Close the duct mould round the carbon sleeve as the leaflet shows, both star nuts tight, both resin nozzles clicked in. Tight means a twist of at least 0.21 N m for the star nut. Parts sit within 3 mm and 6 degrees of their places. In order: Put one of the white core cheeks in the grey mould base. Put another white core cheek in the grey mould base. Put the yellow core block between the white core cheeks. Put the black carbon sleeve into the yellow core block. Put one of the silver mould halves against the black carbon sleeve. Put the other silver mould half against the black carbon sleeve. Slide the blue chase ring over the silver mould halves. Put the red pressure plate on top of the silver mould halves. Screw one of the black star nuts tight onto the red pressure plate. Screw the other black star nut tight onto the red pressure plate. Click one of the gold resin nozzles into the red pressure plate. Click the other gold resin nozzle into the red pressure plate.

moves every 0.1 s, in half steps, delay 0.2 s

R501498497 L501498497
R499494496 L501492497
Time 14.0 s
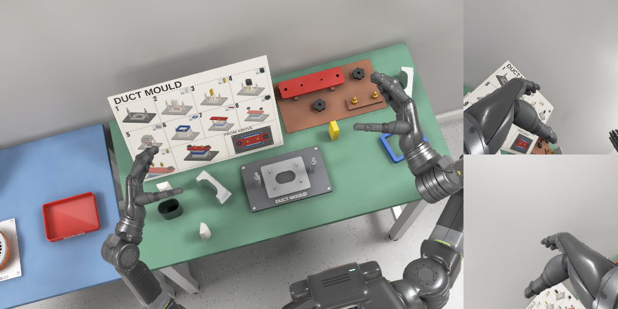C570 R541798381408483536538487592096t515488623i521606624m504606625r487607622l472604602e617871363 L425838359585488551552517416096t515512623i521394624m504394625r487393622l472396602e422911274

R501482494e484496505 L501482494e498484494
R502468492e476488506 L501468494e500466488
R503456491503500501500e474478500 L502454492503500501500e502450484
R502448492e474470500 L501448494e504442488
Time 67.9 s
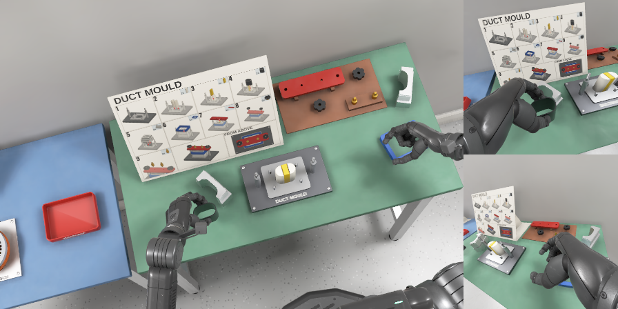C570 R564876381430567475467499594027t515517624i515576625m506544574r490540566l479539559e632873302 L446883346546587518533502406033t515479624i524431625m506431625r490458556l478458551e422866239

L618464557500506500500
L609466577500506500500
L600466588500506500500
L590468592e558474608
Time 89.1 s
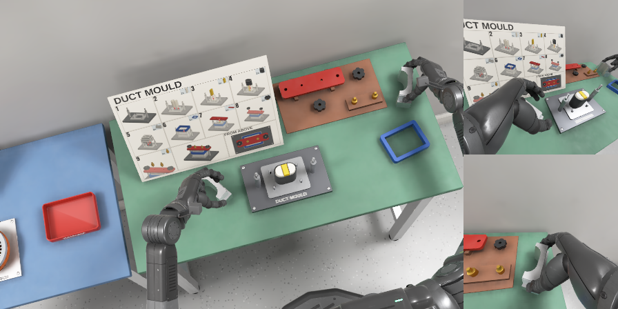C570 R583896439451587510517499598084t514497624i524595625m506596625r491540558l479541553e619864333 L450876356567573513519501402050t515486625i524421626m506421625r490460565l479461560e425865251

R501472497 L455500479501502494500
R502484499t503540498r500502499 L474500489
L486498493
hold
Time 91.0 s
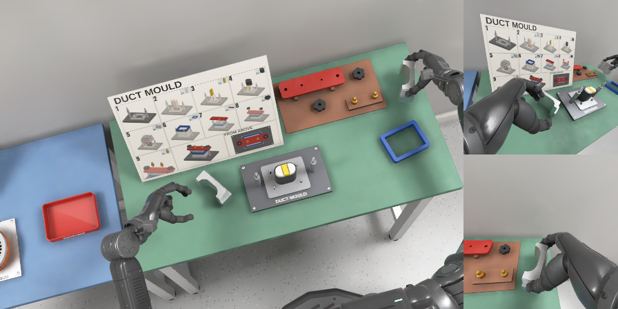C570 R583886439450587507511498599084t515497624i524596625m506596625r490543556l478542551e620860336 L432876348573568512517500401049t515485625i524421626m506421625r490460566l479461560e421863245

R380480440500430500500 L498498497
R365498432500430500500
R363498432501430502500
R362500430501430502500
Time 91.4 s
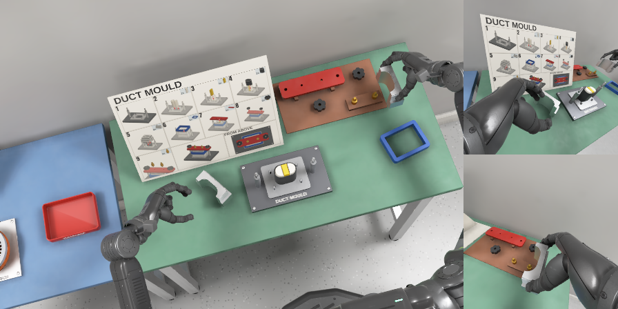C570 R567878430453587485468499595084t515497624i523596625m506596625r490543556l478542551e616857342 L432876348573568512517500401049t515485625i524421626m506421625r490460566l479461560e421863245

R364498431500430500500
R363500429500430500500
R363498429500430500500
R362500430500430500500
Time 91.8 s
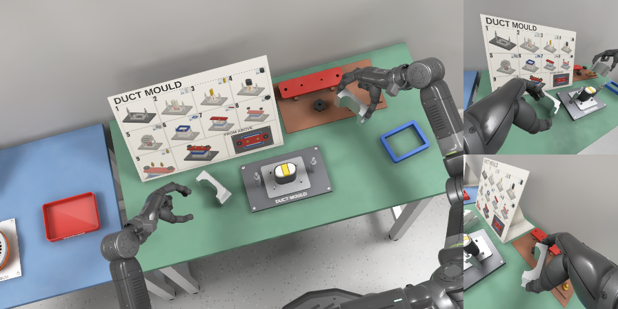C570 R540879416465587465428499569084t516497624i523596625m506596625r490543556l478542551e603857348 L432876348573568512517500401049t515485625i524421626m506421625r490460566l479461560e421863245

R363500429500430500500
R363500429501432502500
R370500429501434502500
R397504433500444500500
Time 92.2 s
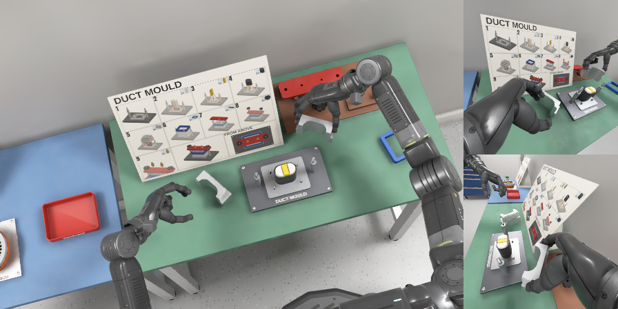C570 R514880402485587453404499528084t516497624i523596625m506596625r490543556l478542551e581853354 L432876348573568512517500401049t515485625i524421626m506421625r490460566l479461560e421863245

R431510438500454500500
R470516450502470499500t502539498m499479498
R493514464501482502500
R505512475
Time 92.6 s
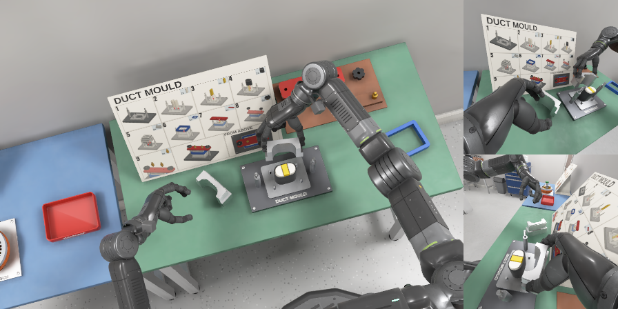C570 R494882389505587450401499488084t516497624i523596625m506596625r490543556l478542551e558845355 L431876348573567513517500401049t515485625i524421626m506421625r490460566l479461560e421863245

R506504484501496502500
R505502490500498500500
R503498493
R501498494
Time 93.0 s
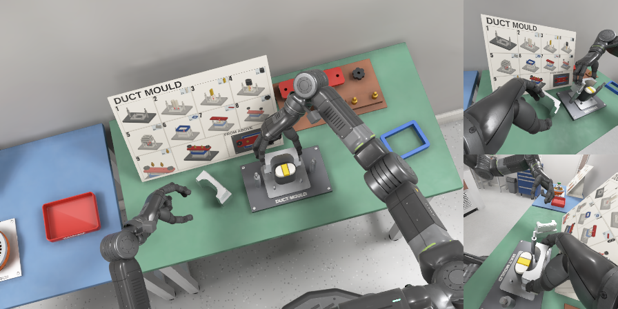C570 R493885383509587452402498479084t515497624i523596625m505596625r490543556l478542551e558848353 L432876348573567513517500401049t515485625i524421626m506421625r490460566l479461560e421863245

R502496496
Rt501539498i500477500m501479498
R503496498
hold
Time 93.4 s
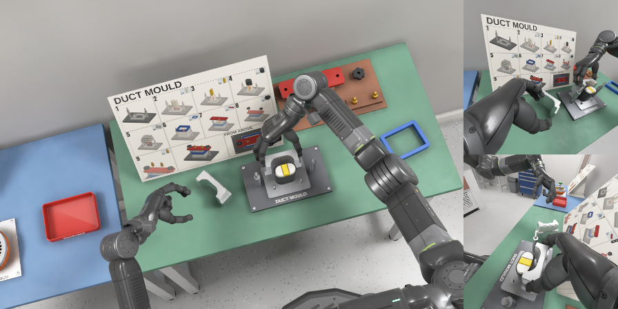C570 R493886383509587452402499479084t515497624i523596625m505596625r490543556l478542551e558849353 L432876348573567513517500401049t515485625i524421626m506421625r490460566l479461560e421863245

hold
hold
hold
hold
R504496499
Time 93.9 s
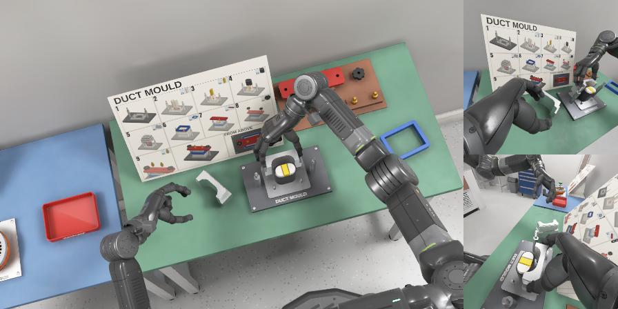C570 R493886382509587452402498479084t514496624i524595625m506596625r490543556l478542551e558849353 L432876348573567513517500401049t515485625i524421626m506421625r490460566l479461560e421863245

hold
R504496499t504540499m499479498
hold
hold
R503498498
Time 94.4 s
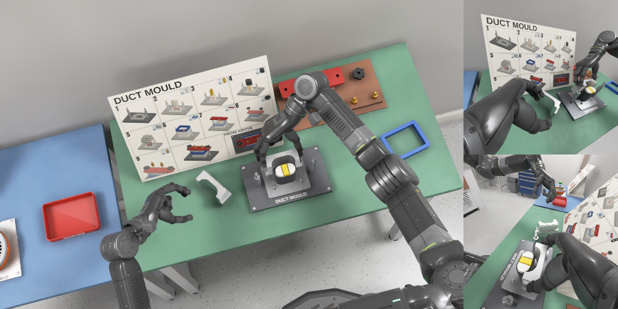C570 R493886383509587452402498479084t514496624i524595625m506596625r490543556l478542551e559849353 L432876348573567513517500401049t515485625i524421626m506421625r490460566l479461560e421863245

R504500495
R505500492499500498500
R505498490
R505496490
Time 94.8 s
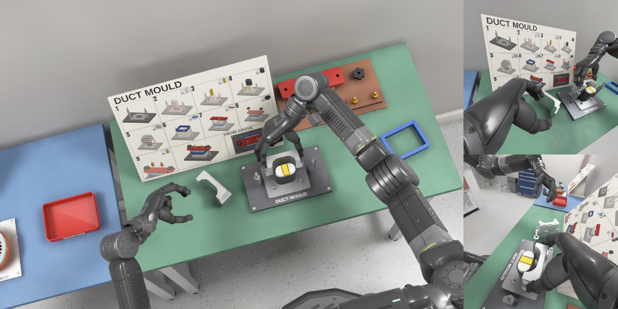C570 R494887382509587451402499479084t514496624i524595625m506595625r490543556l478542551e559850353 L432876348573567513517500401049t515485625i524421626m506421625r490460566l479461560e421863245

R505496490
R505498492
R503498493
R502498496
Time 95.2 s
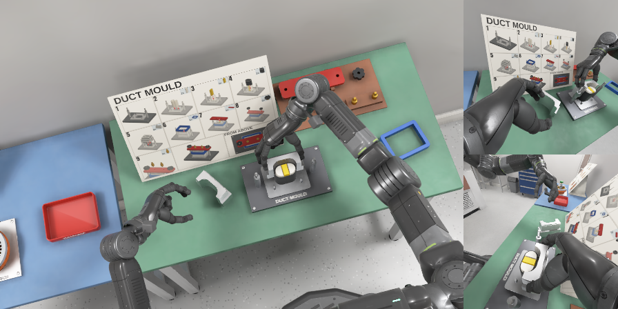C570 R494887380510587451402499479084t514496624i524595625m506595625r490543556l478542551e560851352 L432876348573567513517500401049t515485625i524421626m506421625r490460566l479461560e421863245

R502498499
R502502499
R502504499
R502506499
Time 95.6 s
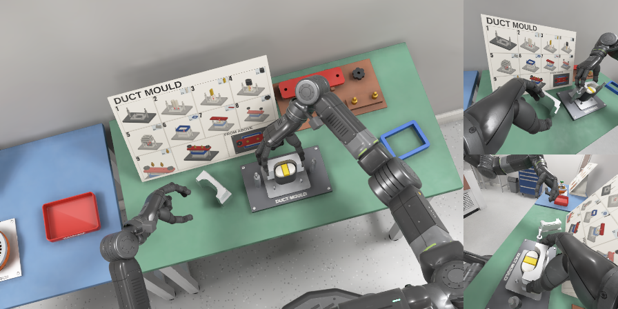C570 R494888380510587451402499479084t514496624i524595625m506595625r490543556l478542551e561852352 L432876348573567513517500401049t515485625i524421626m506421625r490460566l479461560e421863245

R502508499t505540499i498477500
R503512498
R503514498
hold
